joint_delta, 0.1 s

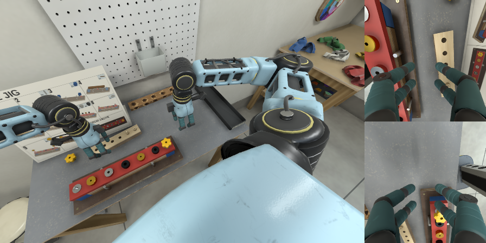R joints 64 74 -66 137 84 -94 -103, 339 -241 140, 0 0 -100, -96 27 0, 35, tips 18 -26 131, 19 26 131, -19 26 131, -19 -26 131. L joints 108 20 -121 95 -73 65 51, 465 57 105, 0 0 -100, 96 -28 0, 36, tips 19 26 131, 19 -26 131, -19 -26 131, -19 26 131. Torso joints 688. Base. Camera 108 -47 576, 43 -37 -82, -64 -76 0

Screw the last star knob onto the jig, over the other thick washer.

R503433491511486477361501t500500500i500500500m500500500r500500500 L493540462446510490620500t500500500i500500500m500500500r500500500 B500500500
